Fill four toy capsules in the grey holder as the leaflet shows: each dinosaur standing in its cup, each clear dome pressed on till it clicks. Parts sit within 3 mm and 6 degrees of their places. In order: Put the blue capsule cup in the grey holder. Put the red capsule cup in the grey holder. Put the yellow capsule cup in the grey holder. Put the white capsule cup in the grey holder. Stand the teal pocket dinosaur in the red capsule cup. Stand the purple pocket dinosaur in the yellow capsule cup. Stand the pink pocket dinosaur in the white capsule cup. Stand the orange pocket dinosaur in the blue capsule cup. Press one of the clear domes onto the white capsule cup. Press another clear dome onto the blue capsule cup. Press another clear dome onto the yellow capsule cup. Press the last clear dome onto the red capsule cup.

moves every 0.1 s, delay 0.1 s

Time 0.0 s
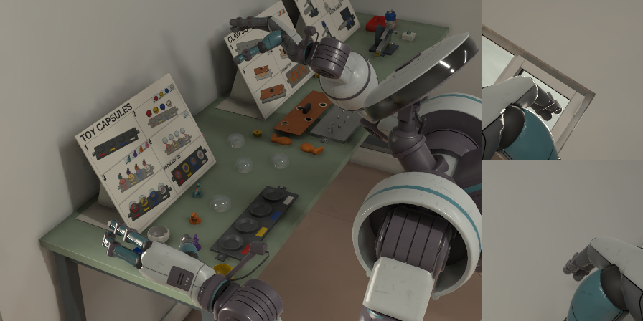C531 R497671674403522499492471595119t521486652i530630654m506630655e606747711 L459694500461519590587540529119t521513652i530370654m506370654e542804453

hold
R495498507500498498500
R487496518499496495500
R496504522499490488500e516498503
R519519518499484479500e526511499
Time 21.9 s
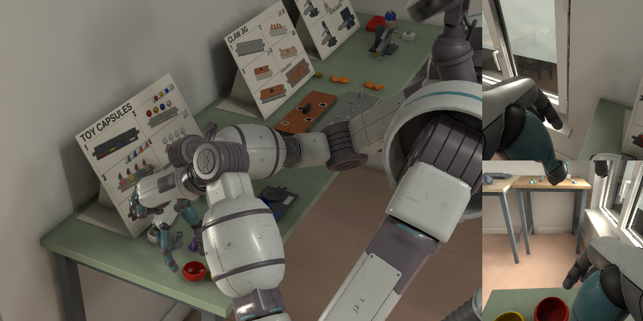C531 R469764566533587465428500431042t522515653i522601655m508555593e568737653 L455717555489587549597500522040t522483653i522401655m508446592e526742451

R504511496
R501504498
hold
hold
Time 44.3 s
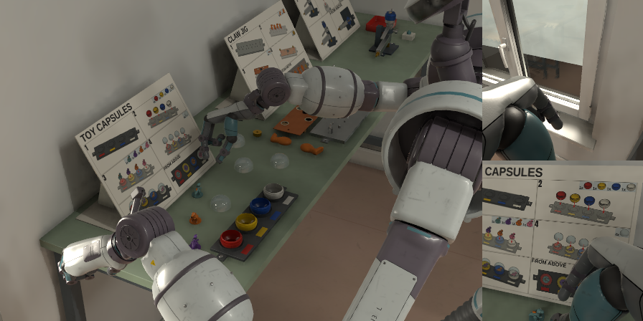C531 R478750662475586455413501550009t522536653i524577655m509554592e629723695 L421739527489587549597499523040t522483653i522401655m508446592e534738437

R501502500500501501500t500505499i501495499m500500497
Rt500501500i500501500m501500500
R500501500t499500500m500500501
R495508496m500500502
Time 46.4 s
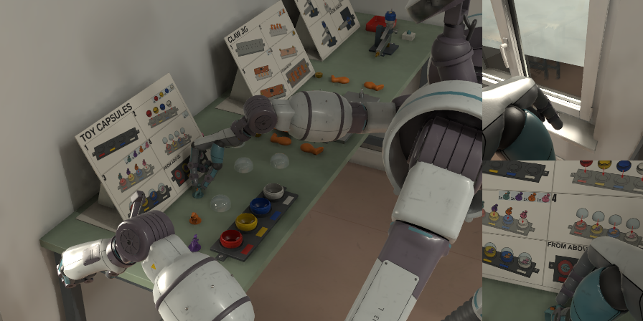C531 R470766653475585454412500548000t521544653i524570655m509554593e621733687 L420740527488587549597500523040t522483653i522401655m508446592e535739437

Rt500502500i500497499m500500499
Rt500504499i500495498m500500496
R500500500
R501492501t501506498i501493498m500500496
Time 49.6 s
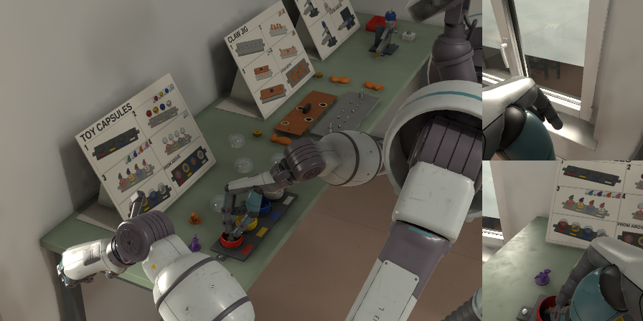C531 R494763595471589464414493551000t522545653i524568655m509555582e623750668 L421740527488587549597500523040t522483653i522401655m508446592e535739437

Rt500501500i500499500
Rt500499500i500500499
Ri500500499
Rt500498500i500501500
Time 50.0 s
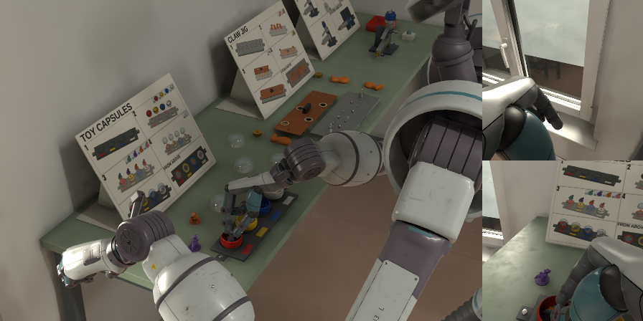C531 R494763595471589464414493551000t523545653i524570655m509555582e623750668 L421740527488587549597500523040t522483653i522401655m508446592e535739437

hold
Rt500495500i500503500
Rt499494500
Ri499504500
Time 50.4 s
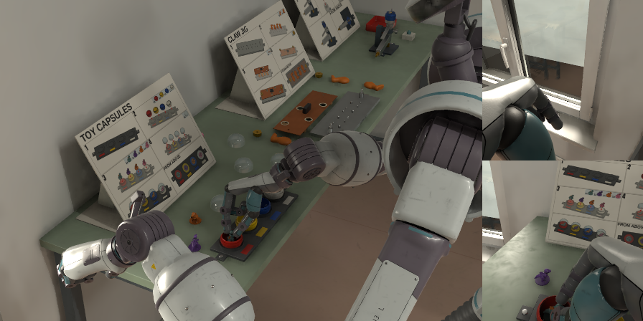C531 R494763595471589464414493551000t523544652i525571655m509555582e623750668 L421740527488587549597500523040t522483653i522401655m508446592e535739437

Rt499494501
R501500500
R502494502t499493502i499504501
R502485504
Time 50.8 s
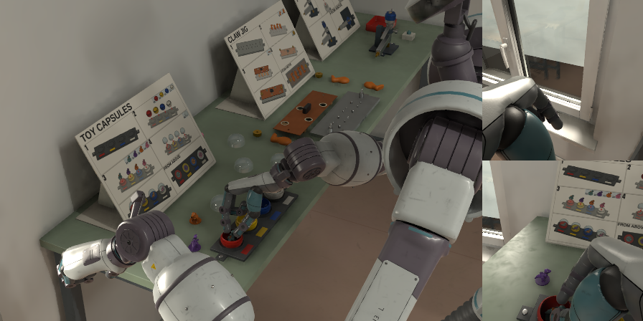C531 R495763595471589464414493551001t523542652i524572655m509555582e623750668 L420740527488587549597500523040t522483653i522401655m508446592e535739437

R499473508499498500500t499495501
R493466512498496499500t500502500m500500502
R474473517497493498500t500504500m500501504e474479521
R457486519495489498500t499505500m500501505e468477520
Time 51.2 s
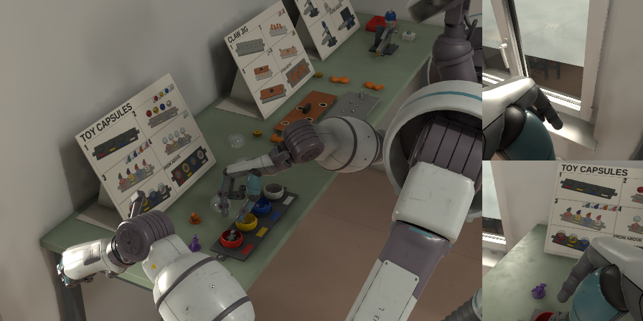C531 R493752599473588461412495548007t522537654i524575655m509555583e620747672 L421739527488587549597500523040t522483653i522401655m508446592e535739437

R456496517495490498500m500501505e472482514
R467501513495492499500m500500503
R484502506m500500503
R495501502499499500500m500500503
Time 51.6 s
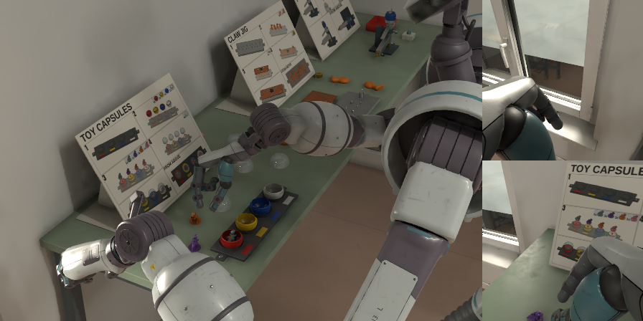C531 R477750605482586453407500536004t521541654i524575655m509555588e608739678 L420740527488587548597500523040t522483653i522401655m508446592e535739437

R500500500
Rm500500502
R499502499m500499502
R495511493500499500500t500497500i500503500
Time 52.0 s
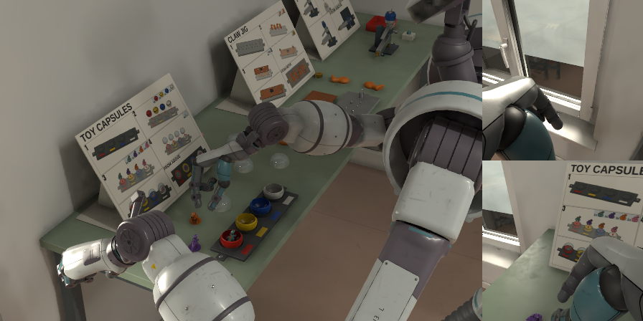C531 R477750605482586453407500536004t521541654i524575655m509555592e608738678 L421740527488587549597500523040t522483653i522401655m508446592e535739437

R492520486
R489528480500499500500
R489532479500499501500
R492528482
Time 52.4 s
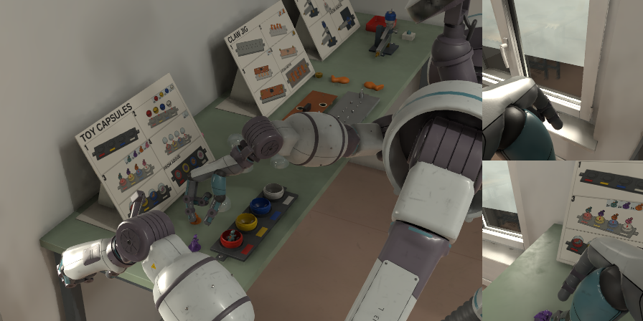C531 R473759599483586452406500534008t521538654i524578655m509554593e606742673 L420740527488587548597500523040t522483653i522401655m508446592e535739437

R495520489
R498510495500500500500
R500504498
hold
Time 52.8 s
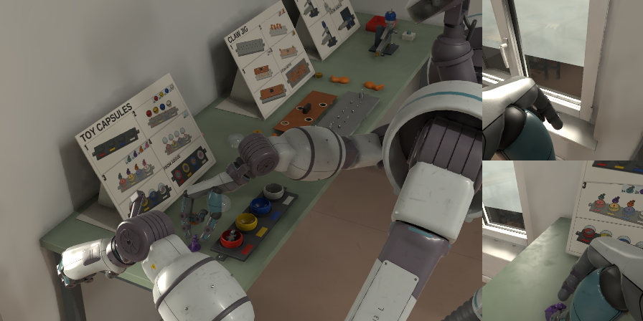C531 R471766595483586452406500534008t521538654i524578655m509554593e605746668 L420740527488587549597500523040t522483653i522401655m508446592e534739437

hold
Rt500506500i500495500
Rt500507500i500493500
Rt500507499i501493499
Rt500507499i501493499
Rt500503500
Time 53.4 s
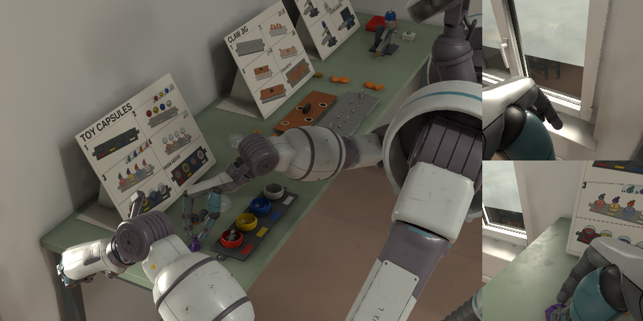C531 R471766595483586452406500534000t521544654i524572655m509554593e605746668 L420740527488587549597500523040t522483653i522401655m508446592e535739437

Rt501503499i501496499m500500499
Rt501505498i501494498m500499496
hold
R500495501t501507498i501493498m500500496
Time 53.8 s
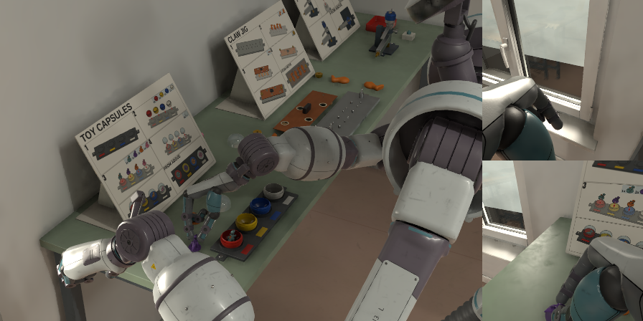C531 R471766595483586452406500534000t521545653i525570655m509554591e605746668 L420740527488587549597500523040t522483653i522401655m508446592e535739437

R501485502m500500496e496493507
R506472507500501500500
R514461512501502500500m500500496
R527464518502505500500
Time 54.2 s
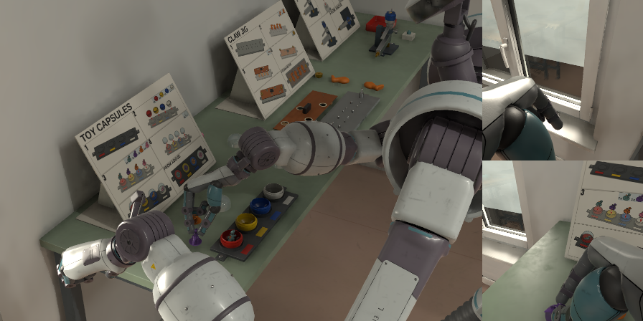C531 R472760596482586452406500534000t521545653i525570655m509554586e604744670 L420740527488587549597500523040t522483653i522401655m508446592e535739437

R542476523502508499500
R553492527503510498500m500501498e546493520
R556501528503511498500e552492519
R550507525503510498500e549493515
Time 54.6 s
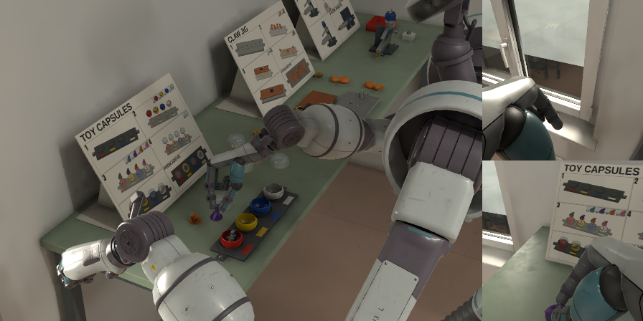C531 R488750605478587457410499544000t521545653i525570655m509554583e617741678 L420740527488587549597500523040t522483653i522401655m508446592e535739437

R539509518502508498500e540495510
R524506511502505499500
R510504505501502499500
hold
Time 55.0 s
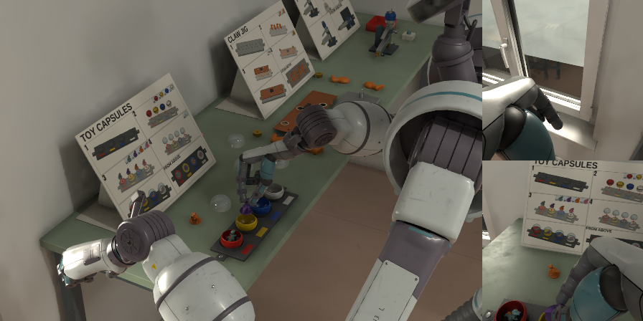C531 R505752614474589462416499555000t521545653i525570655m509555582e634738682 L421739527488587549597500523040t522483653i522401655m508446592e535739437

hold
hold
R498508498499498498500
R495516497498497498500
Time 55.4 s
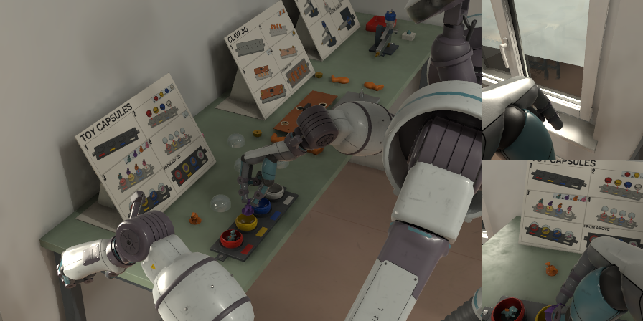C531 R505753614475589463417499555000t521545653i525570655m509555582e634738682 L420740527488587549597500523040t522483653i522401655m508446592e534739437

R496521498
R498520499500499499500
R500516500
R501510500
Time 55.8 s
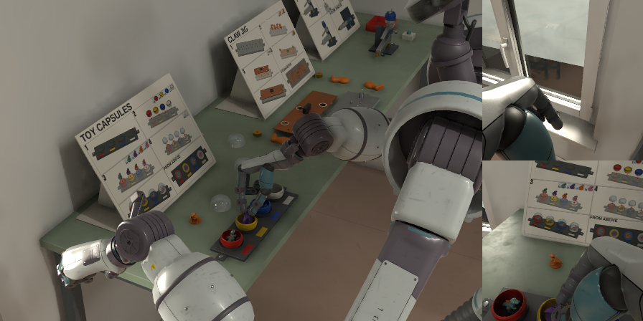C531 R504761613478589461415502553000t521545653i525570655m509555582e635740681 L420740527488587549597500523040t522483653i522401655m508446592e534739437

R501506500
hold
hold
Rt500505499i500495499
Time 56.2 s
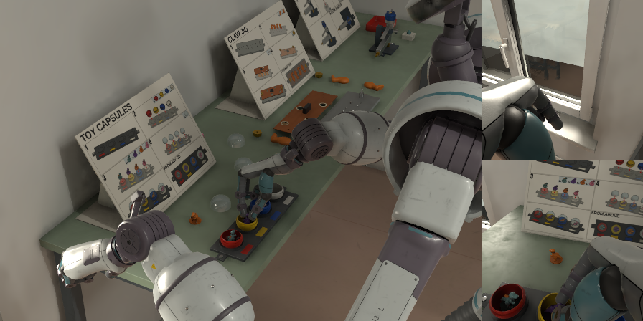C531 R504763613478589461415502552000t522545653i525570655m509555582e636740680 L421740527488587549597500523040t522483653i522401655m508446592e535739437

Rt500502500i500498500
Rt500499500i500501500
hold
Rt500498500
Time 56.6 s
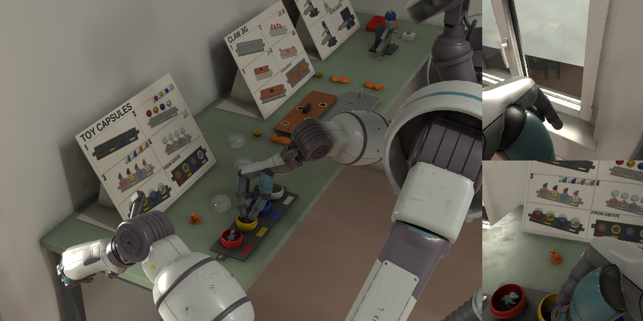C531 R504763613478589461415502552000t522545654i524571656m509555582e636740680 L420740527488587549597500523040t522483653i522401655m508446592e535739437

Ri500501500
Rt499495500i499504500
hold
Rt499494500i500505500
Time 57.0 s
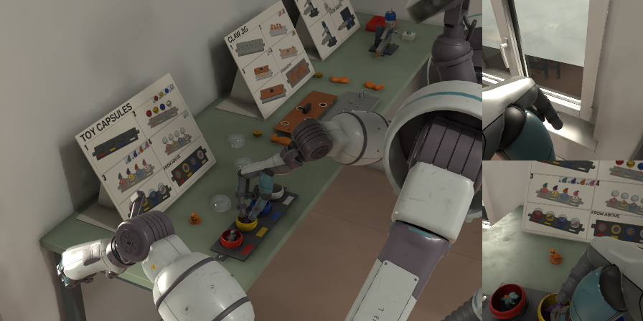C531 R504763613478589461415502552000t522545653i524571655m509555582e636740680 L420740527488587549597500523040t522483653i522401655m508446592e535739437

Rt499493501i500505500
R500499501
R501493502t498493501i499505501
R502484505t499497501i499503501m500499511e499491509
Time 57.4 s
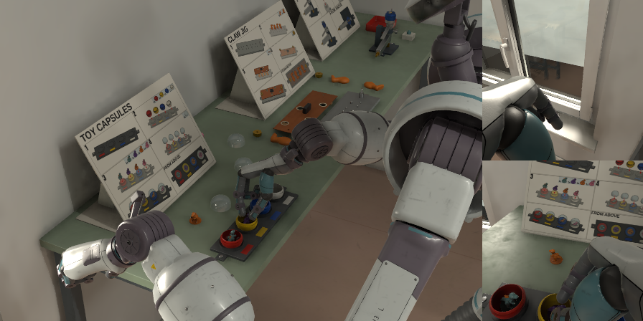C531 R504763613478589461415502552001t523543652i525573654m509555582e636740680 L420740527488587549597500523040t522483653i522401655m508446592e535739437

R502472512500498500500t500504499i500497499m500499509e497482517
R501463521501496500500t500507499i500495499m500500503e496474525
R497468536503491498500m500500496
R492476549505485497500t499498501i499503501m500500503
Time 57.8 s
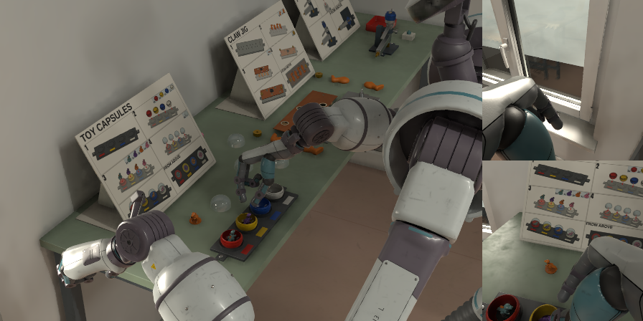C531 R505753618479590461414502550001t522543652i524573654m509554590e635734687 L421740527488587549597500523040t522483653i522401655m508446592e535739437

R491483558506483497500t500501500i500499500m500500503
R494488561506482498500t500497501i500502501
R497491561506482499500m500501502
R498491561506483499500
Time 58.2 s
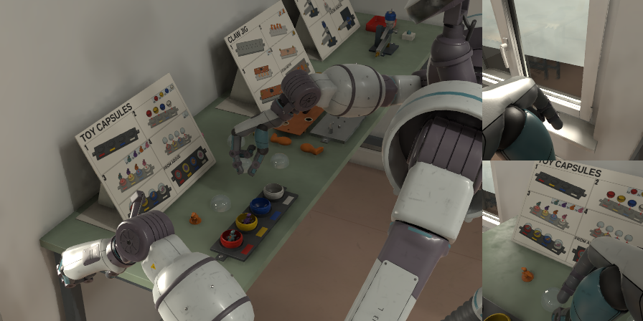C531 R503745641491593466404502529000t521544653i524573655m509554591e637715700 L420740527488587549597500523040t522483653i522401655m508446592e534739437

R499493560506483499500
R499495560506483500500
R497497560506482500500
R495497560507482500500
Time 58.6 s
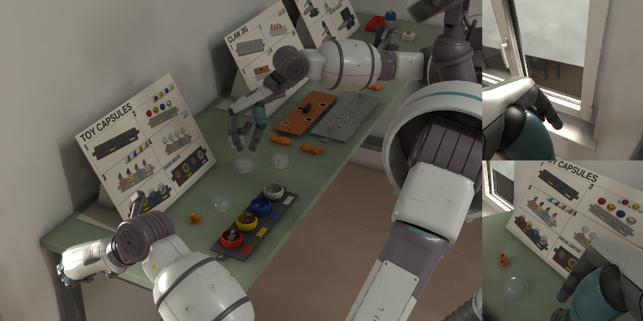C531 R502743667500596473400501504003t521542653i524575655m509555593e640702707 L420740527488587549597500523040t522483653i522401655m508446592e535739437

R491499559507482501500
R486501558507482502500
R480502556507482502500
R474503553508482502500
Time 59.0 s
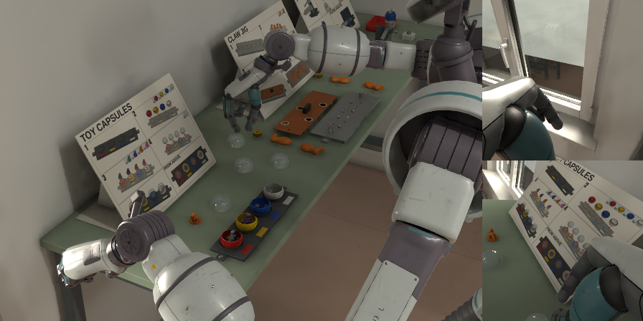C531 R499742692504598483403500478003t521542653i524575655m509555593e634699708 L421740527488587548597500523040t522483653i522401655m508446592e534739437

R466504548508483503500
R460505543507484503500
R454506537506484502500e434495488
R452506531506486502500e432489486
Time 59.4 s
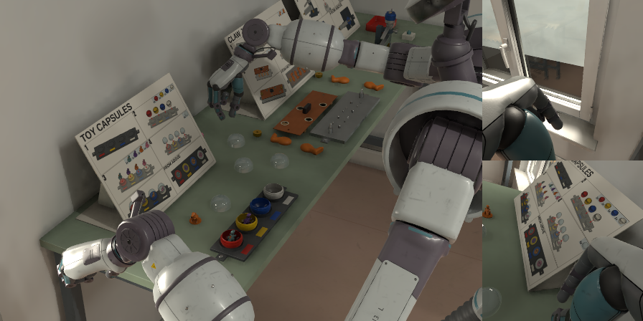C531 R486744714503600493411499454003t521541653i524575655m509555593e613701706 L421740527488587548597500523040t522483653i522401655m508446592e534739437

R459505522506489503500
R470503514505493502500
R484502507
R494500502502499500500
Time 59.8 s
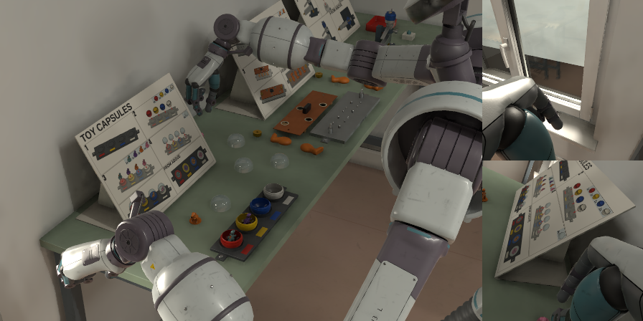C531 R469746724500600498421499439003t521541653i524575655m509555593e589697700 L420740527488587548597500523040t522483653i522401655m508446592e534739437

hold
hold
R501513499t500499500i500501500
R501526498t500497500i499503500
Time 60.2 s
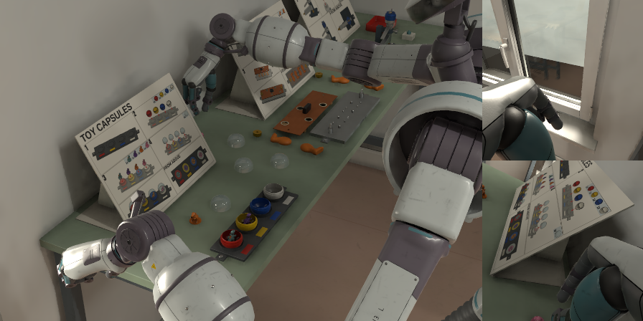C531 R467746725500600500421500438003t521541653i524575655m509555593e587697699 L421740527488587549597500523040t522483653i522401655m508446592e534739437

R501538498
R501540498500499501500
R501535498
R501524499501500500500
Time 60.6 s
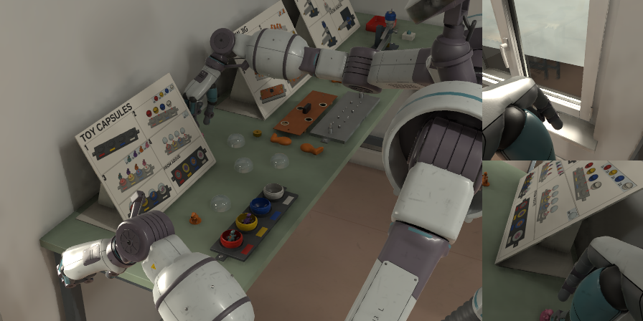C531 R468760724500600500422500438007t521539653i523577655m509555593e586702696 L420740527488587549597500523040t522483653i522401655m508446592e534739437

R500510500
R500504500
hold
hold
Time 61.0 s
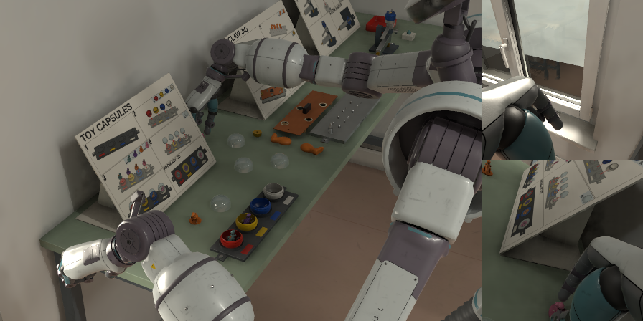C531 R468766724500600500422500438007t521539653i523578655m509555593e586705695 L420740527488587549597500523040t522483653i522401655m508446592e534739437

Rt500503500i500497500
Rt500506500i501494500
Rt500506500i501494500
Rt500506500i501494500
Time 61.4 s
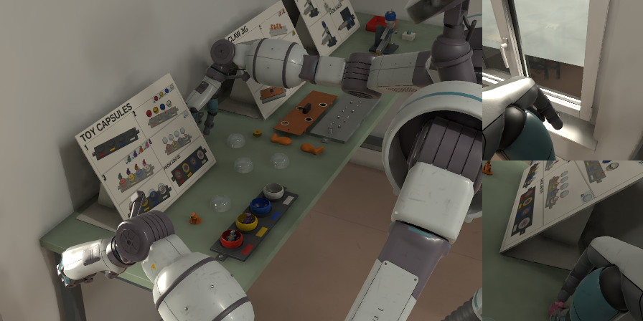C531 R468766724500600501422500438002t521542653i524574655m509555593e586705695 L420740527488587549597500523040t522483653i522401655m508446592e534739437

Rt500505500i501494500
Rt500502499i500497499
Rt501505498i501494498m500499497
Rm500499496
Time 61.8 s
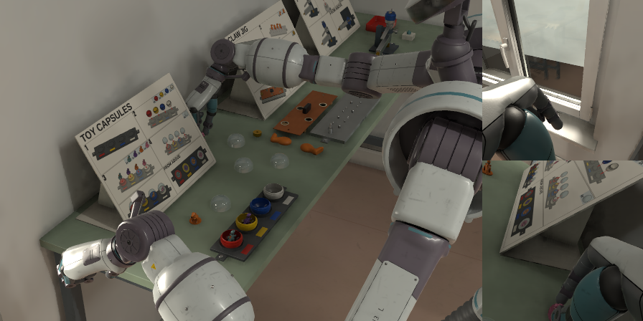C531 R468766724500600501422500438000t521544654i524571656m509555593e586704695 L420740527488587549597500523040t522483653i522401655m508446592e534739437

R500498500t501507498i501493498
R500490499m500500496
R501480500m500500496
R504467500500498500500e507486509
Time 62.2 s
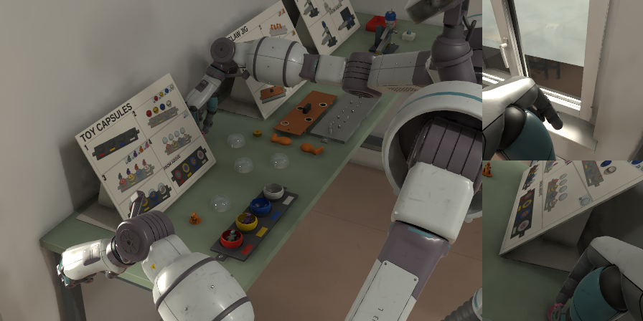C531 R468763724500600501422500438000t521545653i524570655m509554588e586704695 L420740527488587549597500523040t522483653i522401655m508446592e534739437

R512459500500495500500m500500496
R529463496499489500500
R546477492499482499500
R554488486499476498500m500501498
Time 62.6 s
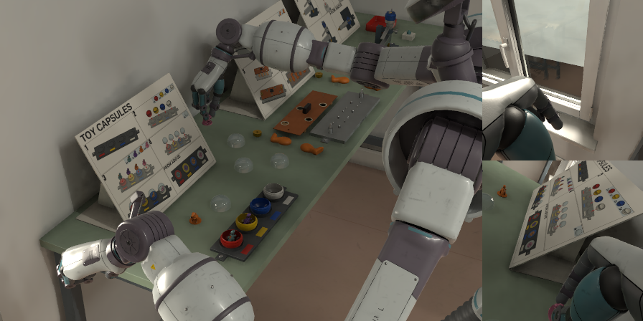C531 R476749723500600501429500429000t521545653i524570655m509554583e592699700 L420740526488587549597500523040t522483653i522401655m508446592e535739437

R554492480499472498500e531498511
R549496472498470498500e525498508
R542497464498469497500e518500505
R534498457498468497500e509502501
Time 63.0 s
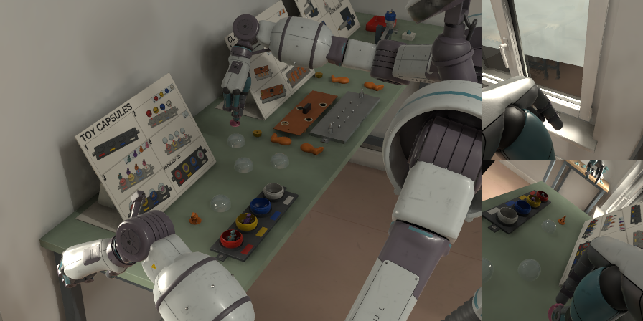C531 R498746713500600501463501407000t521545653i524570655m509555582e607699705 L421740527488587549597500523040t522483653i522401655m508446592e535739437

R528501452499468497500
R521501448499468497500
R516503444499468497500e489500498
R512505441499468497500e485491501
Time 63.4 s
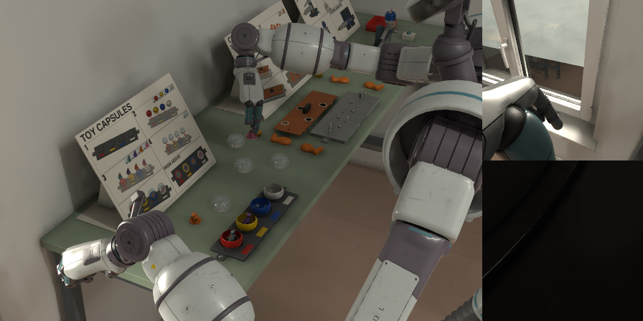C531 R509745692502600502508502400000t521545653i524570655m509555582e610700705 L421740527488587549597500523040t522483653i522401655m508446592e535739437

R511505441500469497500e482485501
R512506441500469497500e479484500
R512507441499468498500e476483500
R515510443499469498500e474485498
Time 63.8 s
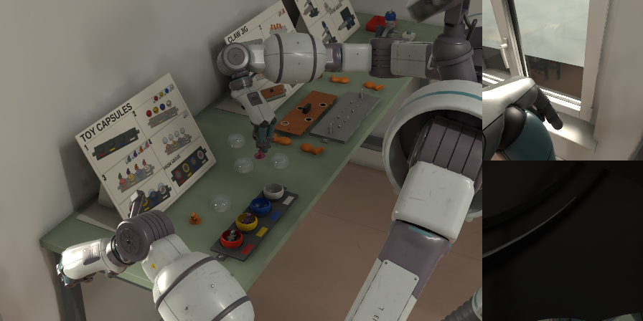C531 R514748668503600505551502414000t521545653i524570655m509555582e604695706 L420740527488587548597500523040t522483653i522401655m508446592e535739437

R516510447500470498500e473483497
R515508458500475499500e478483498
R514507471500483499500e485491498
R508503486499491499500
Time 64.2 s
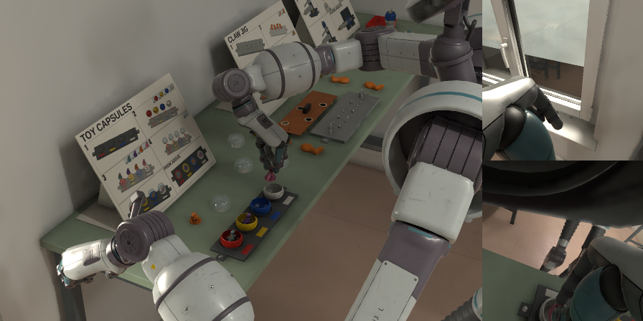C531 R521751649503600507580502441000t521545653i524570655m509555582e594688705 L420740526488587549597500523040t522483653i522401655m508446592e534739437

R503501495
hold
hold
R500509502498502499500
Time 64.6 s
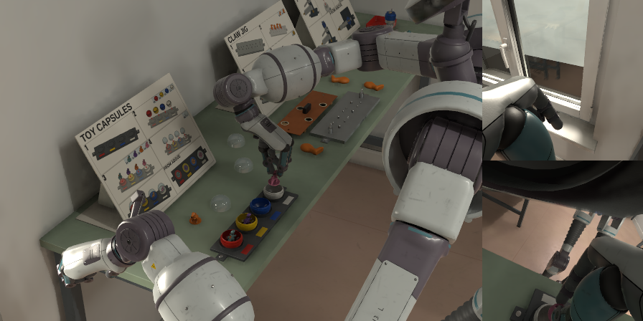C531 R522752646503600506583501445000t521545653i524570655m509555582e592688705 L420740527488587549597500523040t522483653i522401655m508446592e534739437

R500518503497504499500
R500524503497503499500
R500522502
R500516500
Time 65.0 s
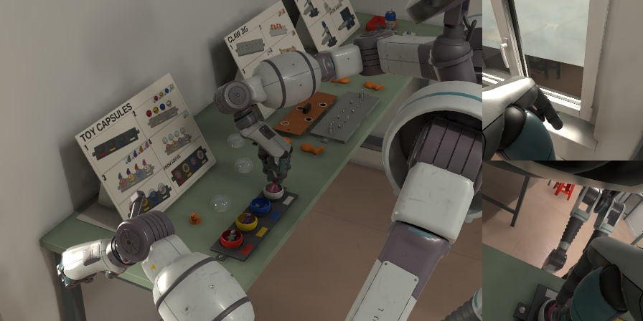C531 R522759647505600502581498442000t521545653i524570655m509555582e593691704 L421740527488587549597500523040t522483653i522401655m508446592e534739437

R500510499
R500505499
hold
hold
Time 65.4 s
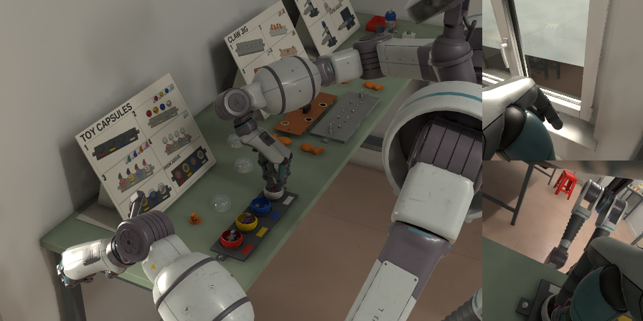C531 R522763647505600502581498442000t521545653i524570655m509555582e593693703 L420740527488587549597500523040t522483653i522401655m508446592e534739437

Rt500503499i500497499
Rt501500500i500501500
Rt500499500
R500501501t500499500i500501500
Rt500498500i500501500
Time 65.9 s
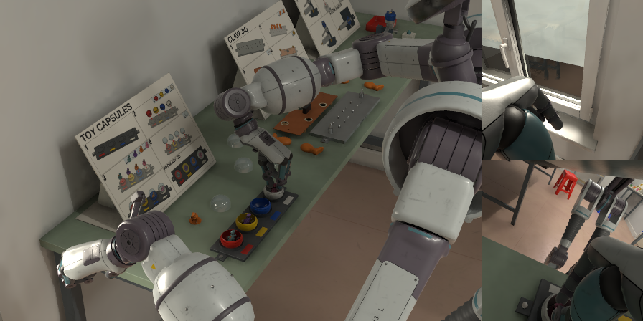C531 R522763647504600502581498442000t521545653i524570655m509555582e593693703 L420740527488587549597500523040t522483653i522401655m508446592e534739437

Ri500502500
Rt500495500i499505500
Rt500494500i499506500
Rt501493501
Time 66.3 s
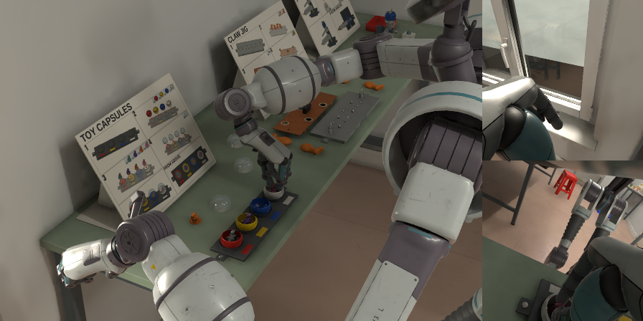C531 R522763647504600502581498442000t521544652i524571654m509555582e593693703 L420740527488587549597500523040t522483653i522401655m508446592e534739437

Rt501493501i499506501
R500496501t501492502i499507502
R500488501t500496501i499504501m500499511
R496476498t500502500i500498499m500499509e496488502
